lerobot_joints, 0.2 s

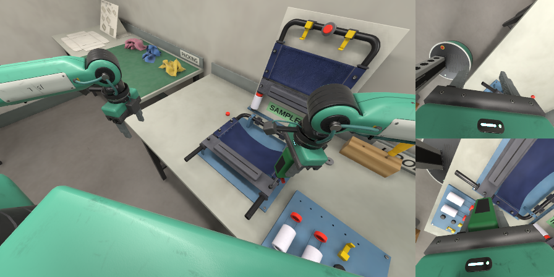R joints 102 43 -96 132 -83 86 -18, 406 -142 1051, 1 -1 -100, 96 27 0, 42. L joints 114 77 -110 128 -84 89 -41, 430 369 1050, 0 0 -100, 100 -1 0, 72. Torso joints 666. Base. Head 15 51. Camera 127 21 1451, 61 16 -78, 26 -97 0
{"right_j1.pos": 101.9, "right_j2.pos": 43.2, "right_j3.pos": -96.4, "right_j4.pos": 132.0, "right_j5.pos": -83.0, "right_j6.pos": 86.0, "right_j7.pos": -17.7, "right_grip.pos": 38, "left_j1.pos": 113.8, "left_j2.pos": 77.0, "left_j3.pos": -110.3, "left_j4.pos": 127.5, "left_j5.pos": -84.3, "left_j6.pos": 89.3, "left_j7.pos": -41.0, "left_grip.pos": 65, "t1.pos": 665.7, "forward.pos": 0.0, "left.pos": 0.0, "turn_left.pos": 0.0, "pan.pos": 15.0, "tilt.pos": 50.7}

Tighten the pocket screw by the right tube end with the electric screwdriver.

{"right_j1.pos": 101.5, "right_j2.pos": 43.2, "right_j3.pos": -96.6, "right_j4.pos": 132.0, "right_j5.pos": -83.3, "right_j6.pos": 85.7, "right_j7.pos": -17.7, "right_grip.pos": 29, "left_j1.pos": 113.8, "left_j2.pos": 77.0, "left_j3.pos": -110.3, "left_j4.pos": 127.5, "left_j5.pos": -84.3, "left_j6.pos": 89.3, "left_j7.pos": -41.0, "left_grip.pos": 65, "t1.pos": 665.4, "forward.pos": -0.1, "left.pos": -0.1, "turn_left.pos": 0.0, "pan.pos": 15.0, "tilt.pos": 50.7}
